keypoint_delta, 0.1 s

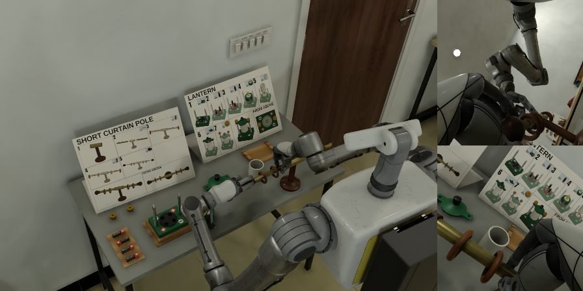R 254 1312 1277, 0 100 0, -54 0 84, 2, tips 17 38 134, 18 63 135, 7 49 67, -11 46 60. L 119 1313 1191, 61 36 71, -60 79 11, 32, tips 15 -26 134, 26 -74 135, 6 -75 135, -11 -46 60. Base. Camera 1441, 1 68 73, 100 -1 0

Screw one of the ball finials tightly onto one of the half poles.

R500494501498500503503500496t508530486i505471486m500500501r500500500 L500500500498505501503498500t500501500i500499500m500499500r500501501 B500500500
